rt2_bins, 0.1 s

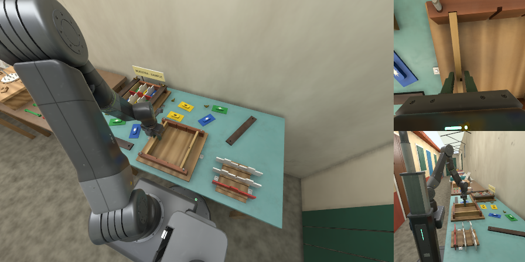R 217 -353 51, 0 0 -100, -100 -1 0, 24. Base. Head -68 56. Camera -143 -68 710, 21 -52 -83, -93 -37 0

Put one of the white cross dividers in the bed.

0 128 128 132 128 128 128 199 128 128 128 128 128
